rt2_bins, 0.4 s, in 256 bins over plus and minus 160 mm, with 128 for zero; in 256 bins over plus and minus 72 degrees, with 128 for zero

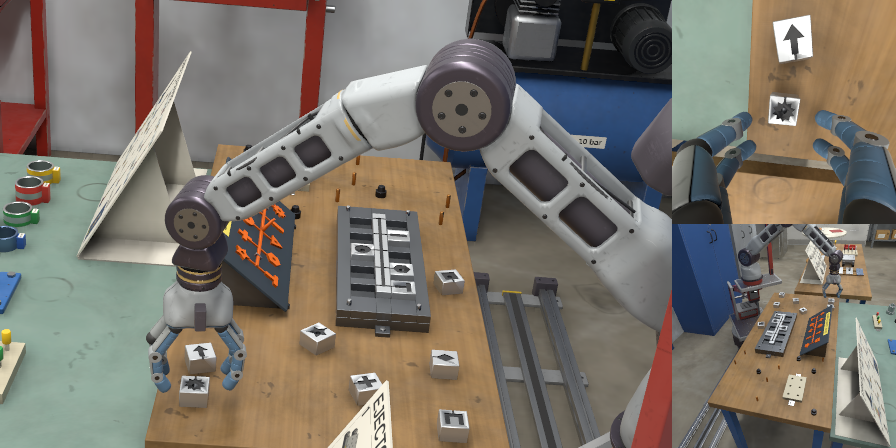R 783 417 58, 0 0 -100, -47 -88 0, 70, tips 19 -43 147, 18 43 147, -18 43 147, -18 -43 147. Base. Camera -302 1106 967, 68 -57 -46, -61 -79 8

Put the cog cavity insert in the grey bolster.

0 128 127 108 128 128 126 165 128 140 128 128 117 128 128 117 128 128 138 128 128 128 128
